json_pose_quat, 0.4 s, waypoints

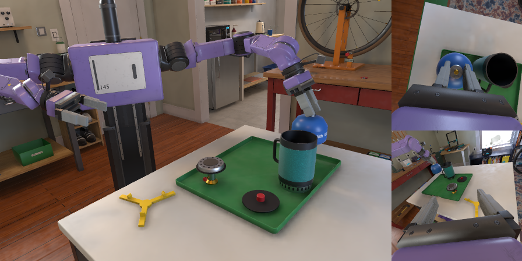R 421 -87 254, 45 85 -28, 87 -49 -9, 94. L 534 572 201, 43 28 -86, 52 -85 -1, 32. Camera 1281 4 506, -90 22 -37, 26 96 -6
{"right": {"position": [0.421, -0.087, 0.254], "rotation": [0.333, -0.704, -0.377, -0.500], "gripper": 0.094}, "left": {"position": [0.534, 0.572, 0.201], "rotation": [0.078, -0.929, -0.259, -0.252], "gripper": 0.032}}

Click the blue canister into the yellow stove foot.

{"right": {"position": [0.420, -0.088, 0.254]}, "left": {"position": [0.538, 0.514, 0.347], "rotation": [0.047, -0.952, -0.152, -0.263], "gripper": 0.000}}
